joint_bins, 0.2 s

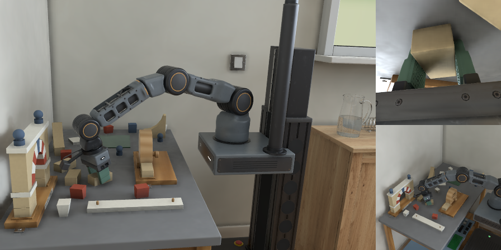R joints -24 67 53 -4 74 -14, 582 213 21, -20 -16 -97, 63 -78 0, 40. Torso joints 466. Base. Camera 504 1375 510, -18 -95 -25, -98 17 5

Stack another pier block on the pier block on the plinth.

126 112 143 126 130 120 81 128 128 128 128
